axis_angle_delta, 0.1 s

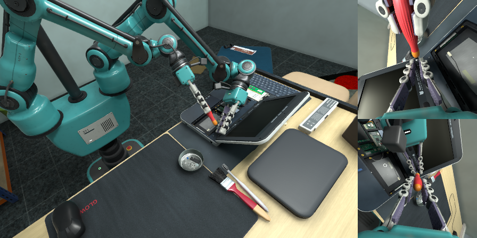R 515 322 141, 69 1 -73, 60 -56 57, 20. L 589 331 68, 26 -84 -48, -76 13 -64, 11. Camera 876 -50 620, -58 40 -71, 65 75 -11

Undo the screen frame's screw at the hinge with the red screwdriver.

right position: 0.1 0.0 0.0; rotation: -0.08 -0.99 -0.10 0.1; gripper: 0.0
left position: 0.1 0.0 -0.1; rotation: 0.99 -0.05 0.10 0.2
